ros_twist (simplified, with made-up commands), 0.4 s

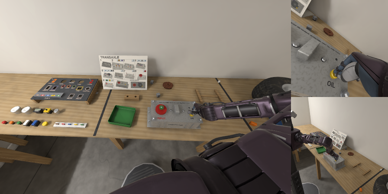R 318 -425 121, 1 -1 -100, 80 -60 2, 0, tips 13 37 103, 19 40 105, 5 41 104, -8 34 50, -18 33 45. Base. Head -20 50. Camera 117 -21 670, 61 -22 -76, -34 -94 0

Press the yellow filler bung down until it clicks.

twist: {linear: {x: 0.003, y: 0.000, z: 0.023}, angular: {x: 0.00, y: 0.00, z: 0.00}}
gripper: {position: 0.000}
thumb: {thumb_x: 0.000, thumb_y: 0.000, thumb_z: 0.000}
index: {index_x: 0.000, index_y: 0.000, index_z: 0.000}
middle: {middle_x: 0.000, middle_y: 0.000, middle_z: 0.000}
ring: {ring_x: -0.002, ring_y: 0.002, ring_z: -0.005}
little: {little_x: 0.000, little_y: 0.002, little_z: -0.002}
cmd_vel: {linear: {x: 0.000, y: 0.000}, angular: {z: 0.000}}
head: {pan: 0.00, tilt: 0.00}
